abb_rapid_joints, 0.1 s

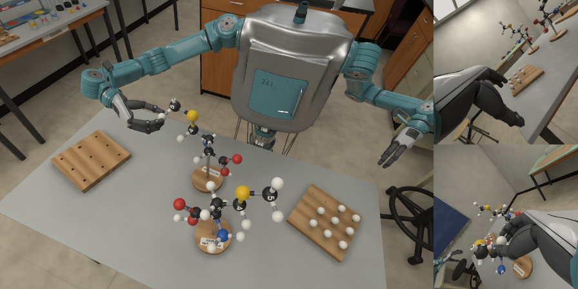R joints 59 53 -31 66 130 -88 21, 498 -295 318, -46 87 -19, 88 42 -23, 18, tips 16 30 124, 24 65 125, 6 63 125. L joints -38 15 71 125 103 -80 -56, 208 449 139, 36 -19 -91, -85 34 -41, 87, tips 15 4 125, 24 -98 125, 6 -98 125. Torso joints 352. Base. Camera 899 14 779, -61 -19 -77, -36 93 5
T_ROB_R: MoveAbsJ [58.6,53.2,-30.6,66.0,130.2,-88.0,20.9], vmax, fine, tool0;
T_ROB_R: g_MoveTo 18.5;
T_ROB_R: Set_thumb [15.7,30.4,123.8];
T_ROB_R: Set_index [23.9,64.8,125.2];
T_ROB_R: Set_middle [5.9,63.0,125.0];
T_ROB_L: MoveAbsJ [-37.9,15.4,71.3,124.6,103.1,-80.0,-55.9], vmax, fine, tool0;
T_ROB_L: g_MoveTo 87.4;
T_ROB_L: Set_thumb [15.4,4.4,124.7];
T_ROB_L: Set_index [24.3,-98.2,125.4];
T_ROB_L: Set_middle [6.0,-97.8,125.2];
Set_torso [351.7];
Set_base [0.0,0.0,0.0];

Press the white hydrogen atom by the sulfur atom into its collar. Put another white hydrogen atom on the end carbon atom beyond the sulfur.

T_ROB_R: MoveAbsJ [58.4,52.9,-30.8,65.1,130.9,-88.7,22.4], vmax, fine, tool0;
T_ROB_R: g_MoveTo 3.6;
T_ROB_R: Set_thumb [16.4,37.7,122.1];
T_ROB_R: Set_index [22.8,61.2,124.2];
T_ROB_R: Set_middle [6.9,61.0,124.0];
T_ROB_L: g_MoveTo 87.7;
T_ROB_L: Set_thumb [15.3,4.3,124.7];
T_ROB_L: Set_index [24.3,-98.4,125.4];
T_ROB_L: Set_middle [5.6,-98.1,125.2];
Set_base [0.0,-0.1,0.0];
